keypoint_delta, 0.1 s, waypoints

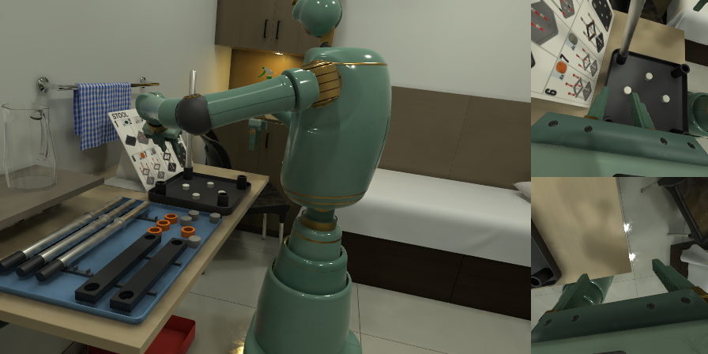R -12 332 1549, 0 100 0, 19 0 98, 110. L -295 302 1190, 13 76 64, 98 1 -20, 37. Base. Camera 1231, 3 29 96, 99 -11 0

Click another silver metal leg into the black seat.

R499500499501500501501499501 L490500445490530454490530454 B500500500
